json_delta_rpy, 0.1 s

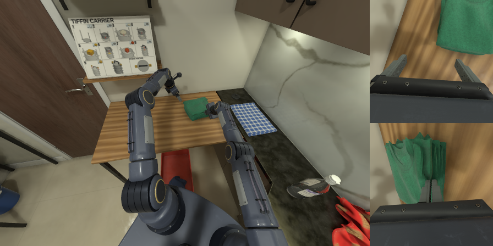R 723 224 57, 40 51 -76, -48 -59 -65, 3. L 697 467 154, 43 -9 -90, -53 -83 -17, 108. Base. Head 29 49. Camera 43 40 719, 58 32 -75, 48 -88 0

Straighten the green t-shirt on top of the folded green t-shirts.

{"right": {"position": {"x": -0.2, "y": -0.6, "z": 0.9}, "grip": 0.05}}
